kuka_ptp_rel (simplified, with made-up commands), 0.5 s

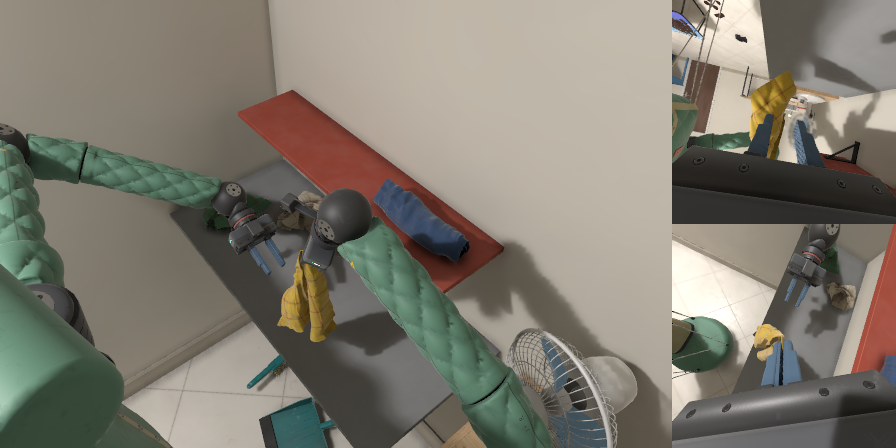R joints 72 11 -64 117 -100 88 -31, 541 239 397, -4 49 -87, 76 58 30, 2. L joints 84 90 -112 115 155 -52 -103, 541 414 179, 6 -91 -40, 100 6 0, 30. Torso joints 751. Base. Camera 208 -330 1164, 39 57 -72, 82 -57 0

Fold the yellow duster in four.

R: PTP_REL {A1 1.97, A2 -0.15, A3 -1.39, A4 0.08, A5 1.24, A6 0.56, A7 -16.26}
R: GRIP(0.0)
